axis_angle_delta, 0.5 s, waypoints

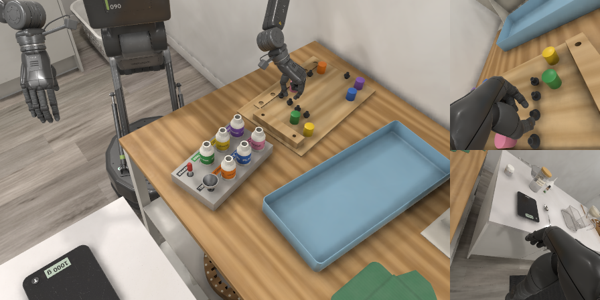R 517 -220 317, 0 0 -100, 100 0 0, 96, tips 15 -12 123, 21 106 124, 4 106 125, -13 107 122, -28 104 102. L 360 521 56, 0 0 -100, -63 -78 0, 10, tips 15 -29 124, 15 -64 125, 6 -44 74, -10 -40 66, -21 -39 59. Base. Camera 1396 43 1081, -62 14 -77, 22 98 0

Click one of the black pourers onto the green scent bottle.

right position: 0.0 0.0 0.0
left position: 0.1 0.0 -2.0; rotation: 0.17 -0.92 0.36 0.1; gripper: 0.1; thumb: 0.0 -0.7 0.0; index: 0.1 0.5 0.0; middle: 0.0 0.0 0.0; ring: 0.0 0.0 0.1; little: 0.0 0.0 0.0
